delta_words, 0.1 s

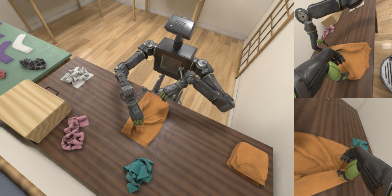R -19 794 375, -3 100 7, 52 8 -85, 36, tips 15 21 124, 21 72 125, 3 73 125, -12 73 122, -27 74 109. L 180 758 531, 0 100 0, 98 0 18, 37, tips 15 -21 124, 21 -73 125, 4 -73 125, -12 -73 122, -28 -75 109. Base. Camera 886, 4 83 56, 100 -5 0

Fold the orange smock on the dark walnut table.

R away 1 close 1t500502500i500497500m500497500r500497500l500498500 L right 1 near 1 close 1t500498500i500503500m500503500r500502500l500503500 B500500500
